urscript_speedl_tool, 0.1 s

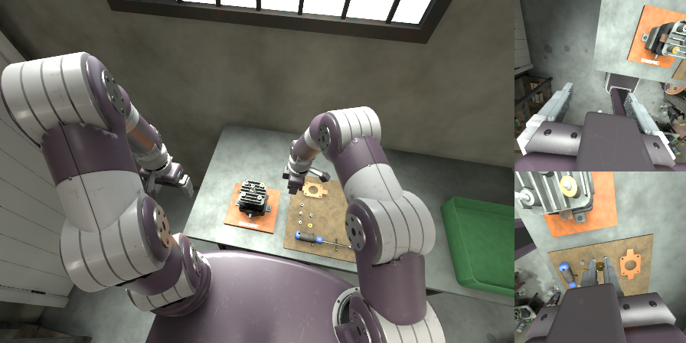R 132 769 430, 0 100 0, 20 0 98, 16. L -250 631 346, 0 100 0, 98 0 -21, 94. Base. Camera 1720, 0 84 55, 100 0 0

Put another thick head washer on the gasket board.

speedl(in_tool([-0.186, 0.012, 0.159, 0.00, 0.00, 0.00]), a=5) # right
rq_move(255) # right
speedl(in_tool([0.000, 0.000, 0.000, 0.00, 0.00, 0.00]), a=5) # left
rq_move(0) # left
set_base([0.000, 0.000, 0.00])
